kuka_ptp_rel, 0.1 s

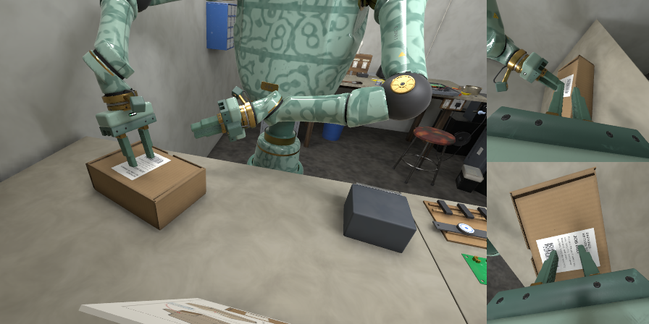R joints 86 22 -115 66 122 -62 -35, 537 -127 100, -1 23 -97, 100 2 0, 39. L joints 51 25 -103 107 -24 -52 35, 397 -73 137, 65 -70 -29, -43 -2 -90, 16. Torso joints 414. Base. Camera 832 334 414, -73 -43 -53, -54 84 6

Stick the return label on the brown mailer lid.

R: PTP_REL {A1 -0.15, A2 0.09, A3 -0.06, A4 0.20, A5 -0.27, A6 0.26, A7 0.06}
